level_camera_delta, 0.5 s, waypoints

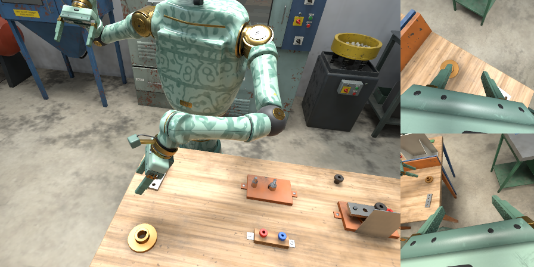R -461 341 907, -16 68 -72, -99 -8 14, 110. L -159 563 445, -54 83 -15, -16 7 98, 68. Base. Camera 750, 1 65 76, 100 -2 0

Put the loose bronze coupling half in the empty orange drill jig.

R500500500 L497625411511468495497 B500500500
